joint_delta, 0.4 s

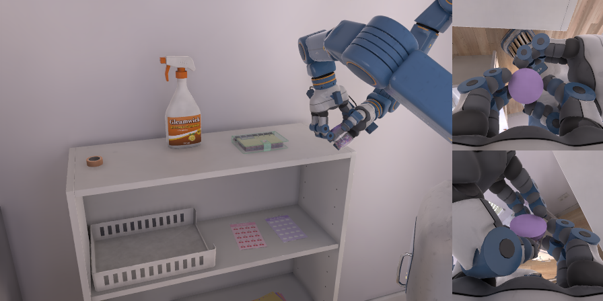R joints -5 18 -21 140 89 59 -18, 390 -62 1140, 39 88 -28, 45 -45 -77, 45, tips 0 -33 116, 15 35 118, -15 33 118. L joints -1 50 48 85 -32 86 110, 406 -58 1151, -31 -8 -95, -58 -77 26, 40, tips 0 31 116, 16 -31 117, -16 -31 118. Torso joints 255. Camera 223 965 1482, 41 -83 -37, -90 -44 0

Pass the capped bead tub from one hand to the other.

R537444463506402523541512t500494500i500504500m500505500 L500500500500500500500485t500495498i500502499m501505499
